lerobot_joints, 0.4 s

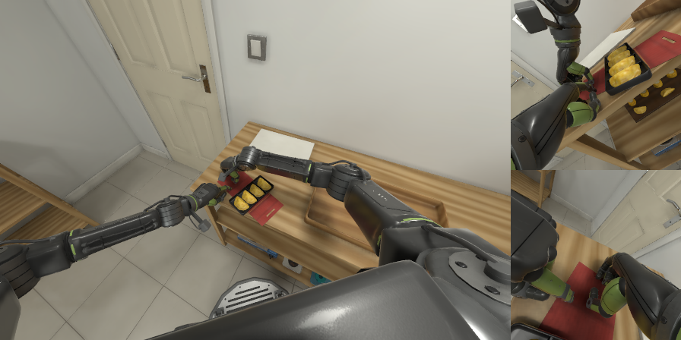R joints 56 22 -75 80 41 -51 31, 562 -22 -3, 2 2 -100, 85 52 2, 9, tips 17 29 106, 18 63 107, 7 43 74, -10 40 66, -22 39 60. L joints 56 41 -94 103 12 -26 57, 468 40 -11, 22 -22 -95, -67 68 -31, 0, tips 32 -78 94, 28 -110 121, 5 -40 64, -10 -38 59, -22 -38 54. Torso joints 448. Base. Head -14 50. Camera 96 -18 593, 62 -16 -77, -24 -97 0
{"right_j1.pos": 56.3, "right_j2.pos": 22.0, "right_j3.pos": -75.0, "right_j4.pos": 79.7, "right_j5.pos": 41.1, "right_j6.pos": -50.9, "right_j7.pos": 30.6, "right_grip.pos": 9, "right_thumb_x.pos": 17.5, "right_thumb_y.pos": 29.2, "right_thumb_z.pos": 106.4, "right_index_x.pos": 18.1, "right_index_y.pos": 63.0, "right_index_z.pos": 106.7, "right_middle_x.pos": 6.5, "right_middle_y.pos": 43.2, "right_middle_z.pos": 74.0, "right_ring_x.pos": -10.2, "right_ring_y.pos": 39.9, "right_ring_z.pos": 65.8, "right_little_x.pos": -21.8, "right_little_y.pos": 38.8, "right_little_z.pos": 59.6, "left_j1.pos": 56.2, "left_j2.pos": 41.1, "left_j3.pos": -94.0, "left_j4.pos": 103.3, "left_j5.pos": 11.6, "left_j6.pos": -26.5, "left_j7.pos": 56.7, "left_grip.pos": 0, "left_thumb_x.pos": 32.3, "left_thumb_y.pos": -78.1, "left_thumb_z.pos": 94.5, "left_index_x.pos": 28.4, "left_index_y.pos": -109.8, "left_index_z.pos": 121.2, "left_middle_x.pos": 5.4, "left_middle_y.pos": -40.1, "left_middle_z.pos": 63.6, "left_ring_x.pos": -10.0, "left_ring_y.pos": -37.7, "left_ring_z.pos": 58.8, "left_little_x.pos": -22.1, "left_little_y.pos": -37.6, "left_little_z.pos": 54.3, "t1.pos": 448.0, "forward.pos": 0.0, "left.pos": 0.0, "turn_left.pos": 0.0, "pan.pos": -13.9, "tilt.pos": 49.9}

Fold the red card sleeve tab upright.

{"right_j1.pos": 57.7, "right_j2.pos": 23.8, "right_j3.pos": -74.8, "right_j4.pos": 83.9, "right_j5.pos": 40.8, "right_j6.pos": -52.5, "right_j7.pos": 32.5, "right_grip.pos": 10, "right_thumb_x.pos": 17.4, "right_thumb_y.pos": 28.7, "right_thumb_z.pos": 107.2, "right_index_x.pos": 17.1, "right_index_y.pos": 65.0, "right_index_z.pos": 108.8, "right_middle_x.pos": 6.5, "right_middle_y.pos": 44.1, "right_middle_z.pos": 73.7, "right_ring_x.pos": -10.2, "right_ring_y.pos": 39.9, "right_ring_z.pos": 65.8, "right_little_x.pos": -21.5, "right_little_y.pos": 38.8, "right_little_z.pos": 59.7, "left_j1.pos": 57.0, "left_j2.pos": 40.5, "left_j3.pos": -95.6, "left_j4.pos": 102.6, "left_j5.pos": 13.1, "left_j6.pos": -27.4, "left_j7.pos": 56.0, "left_grip.pos": 0, "left_thumb_x.pos": 32.2, "left_thumb_y.pos": -78.0, "left_thumb_z.pos": 94.4, "left_index_x.pos": 28.5, "left_index_y.pos": -94.7, "left_index_z.pos": 126.2, "left_middle_x.pos": 5.4, "left_middle_y.pos": -39.7, "left_middle_z.pos": 63.5, "left_ring_x.pos": -10.1, "left_ring_y.pos": -37.1, "left_ring_z.pos": 58.7, "left_little_x.pos": -21.7, "left_little_y.pos": -37.7, "left_little_z.pos": 54.9, "t1.pos": 448.5, "forward.pos": 0.1, "left.pos": 0.1, "turn_left.pos": 0.0, "pan.pos": -13.8, "tilt.pos": 49.9}
